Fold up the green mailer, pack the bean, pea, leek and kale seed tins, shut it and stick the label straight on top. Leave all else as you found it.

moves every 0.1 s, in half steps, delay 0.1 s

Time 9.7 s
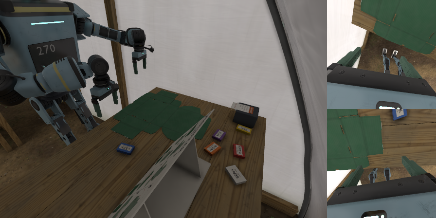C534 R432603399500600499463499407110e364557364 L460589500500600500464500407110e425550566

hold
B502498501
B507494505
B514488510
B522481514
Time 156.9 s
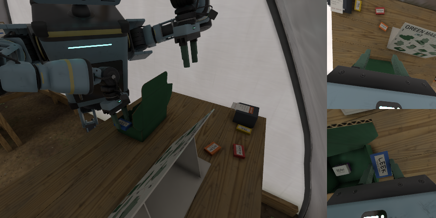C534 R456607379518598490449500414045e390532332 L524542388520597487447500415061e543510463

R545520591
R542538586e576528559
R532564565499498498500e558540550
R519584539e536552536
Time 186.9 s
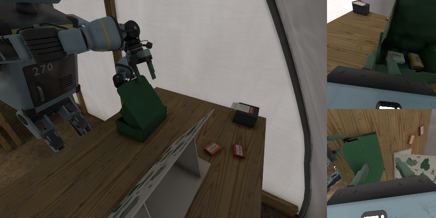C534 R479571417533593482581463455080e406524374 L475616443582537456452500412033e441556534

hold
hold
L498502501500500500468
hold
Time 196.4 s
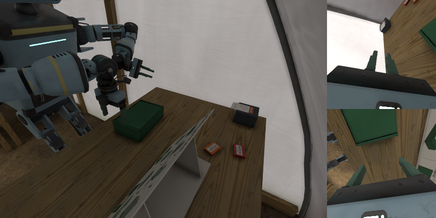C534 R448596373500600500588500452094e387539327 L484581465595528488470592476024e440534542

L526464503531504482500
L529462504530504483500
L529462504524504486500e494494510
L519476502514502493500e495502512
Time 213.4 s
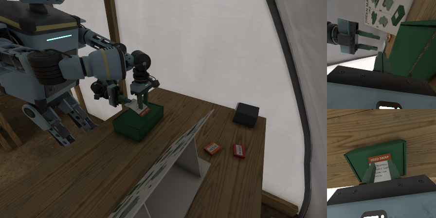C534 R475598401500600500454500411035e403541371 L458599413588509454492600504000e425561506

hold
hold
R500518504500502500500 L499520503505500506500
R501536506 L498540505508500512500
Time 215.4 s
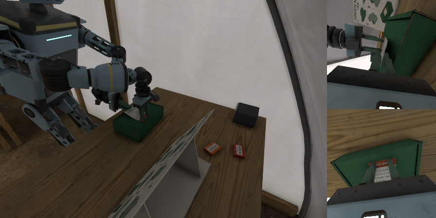C534 R475616403500600500453500412035e404550376 L456610415587518454484598508012e424566506

L487496506
L476494514
L464492522
L459492525
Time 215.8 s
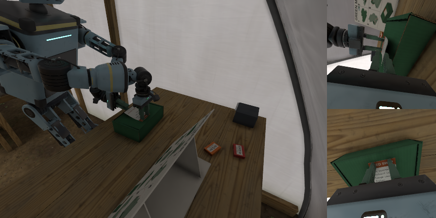C534 R475616403500600500453500412035e404550376 L452609417587518454484598508012e424566507

L461508519e497508504
L467526514e491516495
L481542507e486526494
R498508501 L496548500e485528492
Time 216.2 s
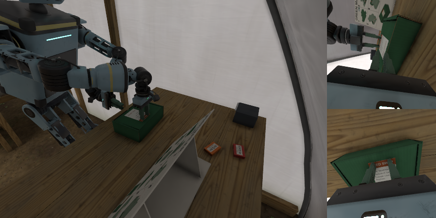C534 R475616403500600500453500412035e404550376 L444612421587517454485598508012e424568509

R491508504 L510542493
R482508509 L517530489
R471508514 L514516493
R463510520
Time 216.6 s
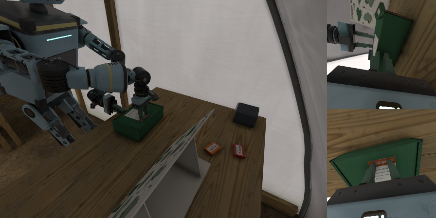C534 R473616405501600499453500412035e404550374 L447620419587517454485598508012e421572507

R460510522
R458510523
R458510523
R458510523e490500480
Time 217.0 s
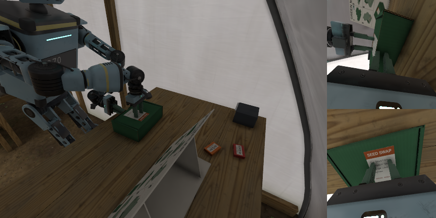C534 R466617409501600499453500412035e401550369 L446620419587517454485598508012e421573507

R458510523
R461510519
R464510518
R468510516
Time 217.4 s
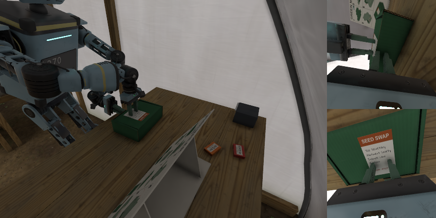C534 R458617412501600499453500412035e399550365 L446620419587517454485598508012e421573507

R478508513
hold
R495508503
hold
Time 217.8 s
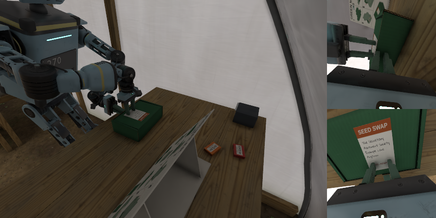C534 R455617414501600499453500412035e398551364 L446620419587517454485598508012e421573507

hold
R498476501501500502525 L481484512500498500540
R496444497 L459468525498498501540
R492420479498500496500 L455460540496498504540e512486525
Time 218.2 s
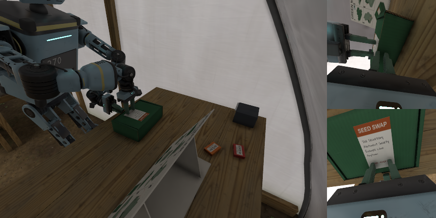C534 R455614414500600500453500412043e398550363 L443618421587518455484598508012e421573508

R481426461496500493500 L468462549491494509540e514486533
R473440435493500486500 L489466550485490514540e514490542
R464462422489500483500 L508474547480488519540
R460470415489500483500e435474427 L519476547479486521500
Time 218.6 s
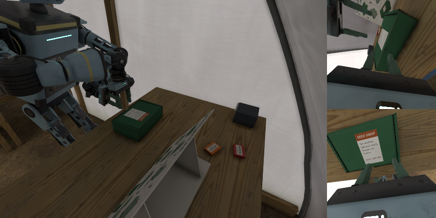C534 R450599404508600496453500412060e393542354 L438610431588521457476597499042e424570515

R461472417489500483500e432476433 L520476550479486521500
R467476429490500485500e438484446 L520476550479486521500
R472482443492500488500e448490459 L522478549478486520500
R486488467496500493500 L521478548478486520500
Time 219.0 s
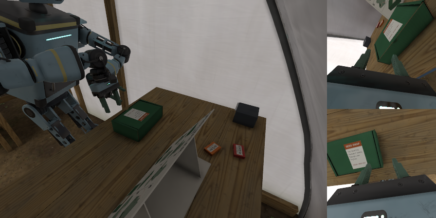C534 R442594388521597489453500412060e379538339 L442605441588529462462591480060e426569527

R495496489 L519480544482488518500
L511488528490494512500
L504496509496498504500
hold
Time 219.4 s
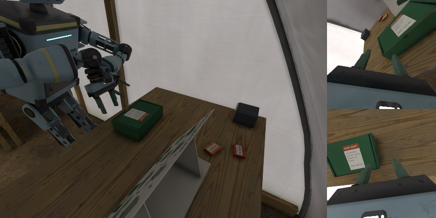C534 R441593385523597488453500412060e375537336 L445601449587534465455583468060e426568538

hold
hold
hold
hold
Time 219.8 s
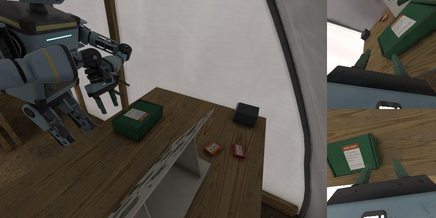C534 R441593385523597488453500412060e375537336 L445601449587533465455583468060e426568538

hold
hold
hold
hold
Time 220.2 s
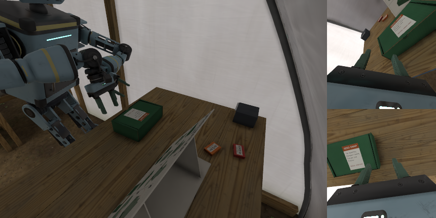C534 R441593385523597488453500412060e375537336 L445601449587533465455583468060e426568538

hold
hold
hold
hold
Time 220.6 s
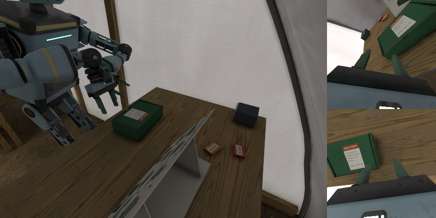C534 R441593385523597488453500412060e375537336 L445601449587533465455583468060e426568538

done
